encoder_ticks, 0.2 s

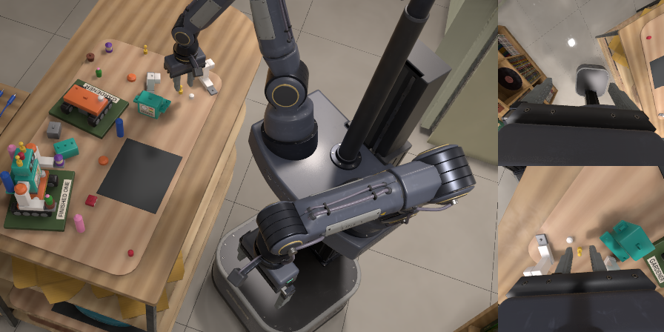R joints 45 10 -19 124 -11 28 -137, 194 -476 929, 1 0 -100, 99 -12 1, 32. L joints -13 20 0 79 -20 86 16, 475 198 1190, 0 0 -100, 0 -100 0, 110. Torso joints 578. Base. Camera 860 432 2237, -42 -36 -83, -79 60 13
2559,2163,1834,3463,1917,2370,491,32,1896,2279,2051,2945,1825,3027,2229,110,578,0,0,2048

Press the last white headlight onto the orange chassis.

2606,2185,1832,3500,1941,2307,439,32,1896,2280,2051,2945,1825,3027,2229,110,578,0,0,2048
